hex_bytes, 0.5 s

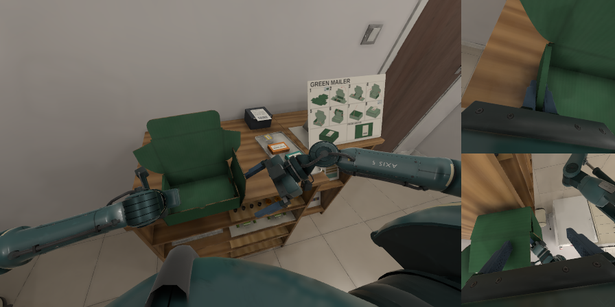R 63 396 268, -78 62 -12, 24 11 -97, 110. L -212 469 302, -14 77 62, 97 -2 26, 9. Base. Head -15 42. Camera 498, 0 67 74, 100 0 0

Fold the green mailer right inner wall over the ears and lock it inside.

6E86DD9C190B9D86D1000800800800800800800EE2800800800800800
